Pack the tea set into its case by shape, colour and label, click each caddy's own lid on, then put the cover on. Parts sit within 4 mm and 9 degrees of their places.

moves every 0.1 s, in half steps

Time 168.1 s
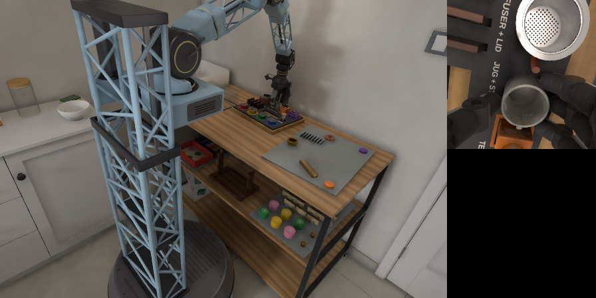C533 R587663625501600504566497575058t500462676i530531677m500543679r470530676e543513553

Ri500509501m500502499r500510501
Rt500498500m500499500r500506501
Ri500502500m500497500
R500494500m500497500
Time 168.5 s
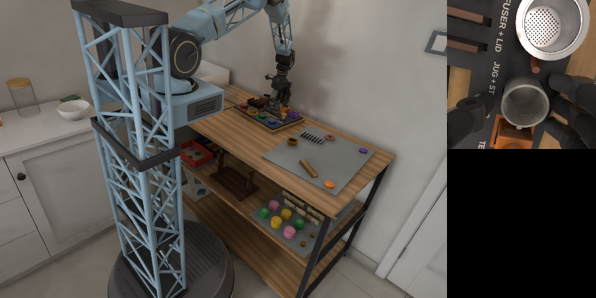C533 R587663625501600504566497575064t500457676i530540678m500545678r470540678e543513553

R500480500i500501500m500497500
R500464500m500497500
R500450500
R500450500
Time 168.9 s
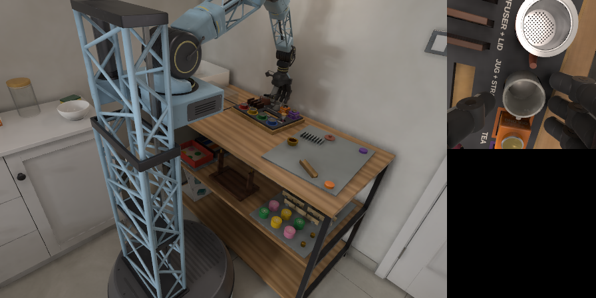C533 R587657625501600504566497575061t500457676i530540678m500542678r470541678e542508551

R498458499
R498472499
R500486500
hold
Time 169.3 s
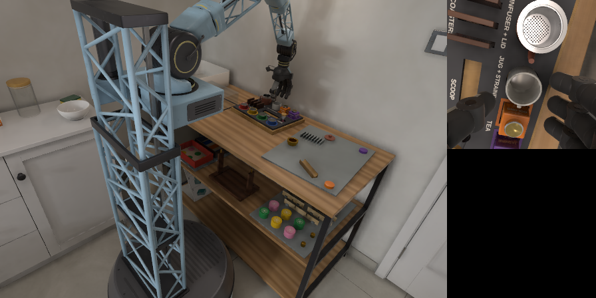C533 R587651625501600504566497575061t500457676i530540678m500541678r470541678e541504550

hold
hold
R501472493t500501500i500499500m500499500r500499500
R501446480500502500500t500504500i500496500m500495500r500496500
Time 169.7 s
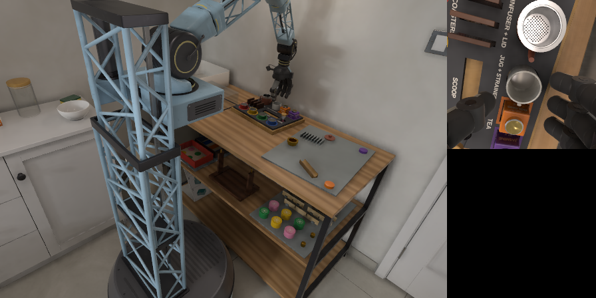C533 R587648624501600504566497575060t500458676i530540678m500541678r470540678e541503549

R504428446500506500500t500508500i500492500m500492500r500492500
R505438407499510502500t500510500i500490500m500490500r500490500
R512458378499512502500t500501500i500499500m500499500r500499500
R512480366499512502500t500506499i500497500m500496499r500497500
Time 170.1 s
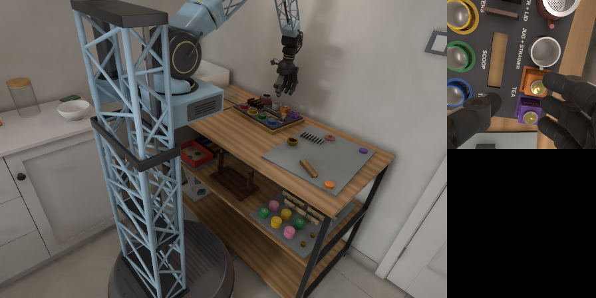C533 R589637605501600504571497571046t500464676i530533678m500534678r470533678e540488539

R512496360497514500500t500502500m500497500r500498500
R510500362497516500500t500504500i500495500m500495500r500495500
R510500362497516500500t500501500i500499500m500499500r500499500
R510500362499516502500t500507498i500497499m500497499r500497499
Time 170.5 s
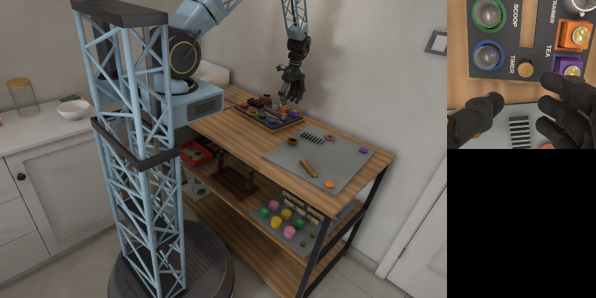C533 R591637578502600503578497563039t500468675i530530678m500530678r470530678e542477526

R512500360499518502500t500500501i500499500m500499500r500499500
R512500360499518502500t500501500
R509500360496518502500t500505499i500497500m500497500r500496500
R509500360496518502500t500500501i500501500m500500501r500500501
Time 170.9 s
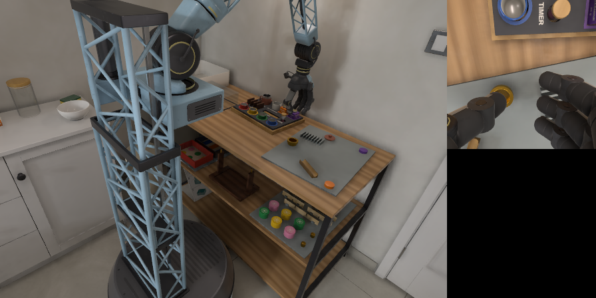C533 R594637550501600502585498553033t500471675i530528678m500528678r470527678e544471513

R512500363499518502500t500506499i500497499m500497499r500497499
R512500360499516502500t500498501i500500501m500501500r500501500
R512500360499516502500i500500501
R510502362497516500500
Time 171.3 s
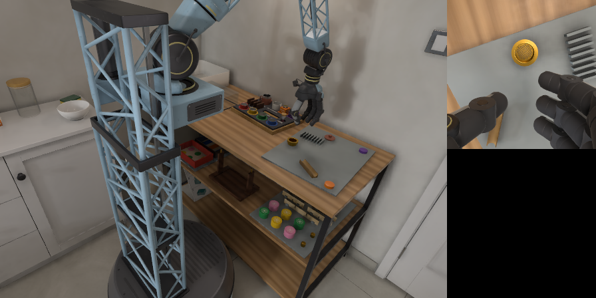C533 R596637522501600501591499542034t500471676i530528678m500528678r470527678e547466498

R509512363497516500500
R511522364499516502500
R510544372499514502500
R509564384499514502500
